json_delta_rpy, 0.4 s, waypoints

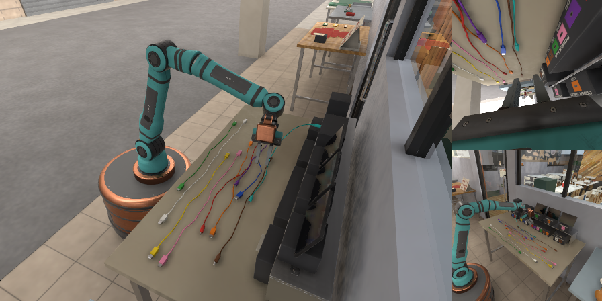R 746 -380 148, -5 -73 -68, 100 -7 0, 27. Camera 773 -1183 783, -17 79 -60, 98 22 1

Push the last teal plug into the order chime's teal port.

{"arm": {"position": {"x": -7.7, "y": -53.1, "z": -10.1}, "rotation": {"roll": 0.2, "pitch": 0.4, "yaw": -10.6}}}
